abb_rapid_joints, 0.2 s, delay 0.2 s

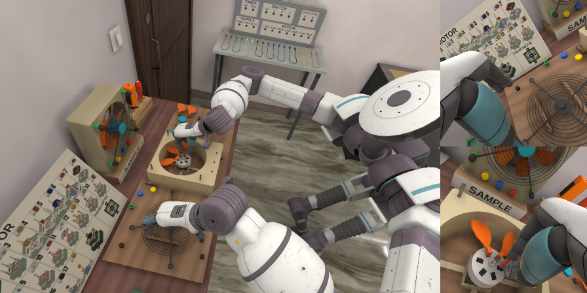R joints 123 44 -77 108 48 -104 85, 812 -213 932, 3 -8 -100, 85 -53 7, 0, tips 21 45 153, 25 68 155, 9 55 78. L joints 133 45 -79 94 77 -72 30, 863 165 1017, 0 0 -100, -94 34 0, 119, tips 22 14 152, 30 -130 154, 6 -130 154. Torso joints 271. Base. Camera 860 443 1697, -20 -64 -74, -98 17 11
T_ROB_R: MoveAbsJ [122.7,44.5,-76.6,107.7,48.5,-104.1,84.5], vmax, fine, tool0;
T_ROB_R: g_MoveTo 0.0;
T_ROB_R: Set_thumb [21.5,44.8,153.2];
T_ROB_R: Set_index [24.8,67.9,155.4];
T_ROB_R: Set_middle [8.9,55.4,78.4];
T_ROB_L: MoveAbsJ [132.9,45.4,-79.5,94.2,77.1,-72.3,30.3], vmax, fine, tool0;
T_ROB_L: g_MoveTo 119.0;
T_ROB_L: Set_thumb [21.5,13.6,151.9];
T_ROB_L: Set_index [29.9,-129.7,153.6];
T_ROB_L: Set_middle [5.8,-130.2,154.5];
Set_torso [270.9];
Set_base [0.0,0.0,0.0];

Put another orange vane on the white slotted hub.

T_ROB_R: MoveAbsJ [121.8,44.5,-76.8,107.8,47.7,-103.5,84.7], vmax, fine, tool0;
T_ROB_R: g_MoveTo 0.2;
T_ROB_R: Set_thumb [22.4,53.7,151.1];
T_ROB_R: Set_index [26.5,57.9,152.2];
T_ROB_R: Set_middle [8.9,55.4,78.3];
T_ROB_L: MoveAbsJ [132.9,45.3,-79.5,94.1,77.1,-72.2,30.3], vmax, fine, tool0;
